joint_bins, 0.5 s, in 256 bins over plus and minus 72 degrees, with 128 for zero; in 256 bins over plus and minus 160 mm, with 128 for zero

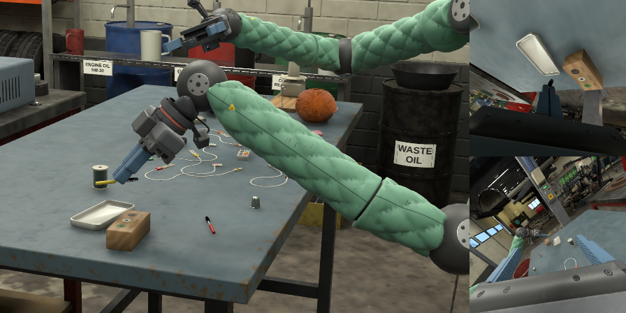R joints 12 69 -4 113 -54 30 -27, 751 -431 269, 68 73 -7, 66 -65 -39, 110. L joints 50 9 -34 83 20 -82 38, 1012 16 96, 64 -15 -75, 0 98 -19, 1. Torso joints 663. Camera 1296 1276 494, -35 -90 -27, -93 36 3

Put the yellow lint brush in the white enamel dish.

128 128 128 128 128 128 128 255 133 116 118 109 105 119 147 0 128
